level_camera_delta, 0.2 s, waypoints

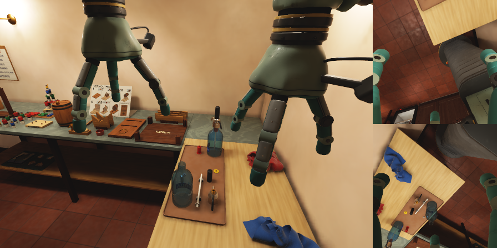R 134 158 241, 0 100 0, -100 0 5, 142, tips 0 -82 147, 71 41 147, -71 41 147. L -122 124 319, 0 100 0, 100 0 -5, 142, tips 0 82 147, 71 -41 147, -71 -41 147. Base. Head 3 26. Camera 1521, 0 45 90, 100 0 0

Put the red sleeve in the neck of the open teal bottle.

R500500500500500500500 L500500500 B498514483
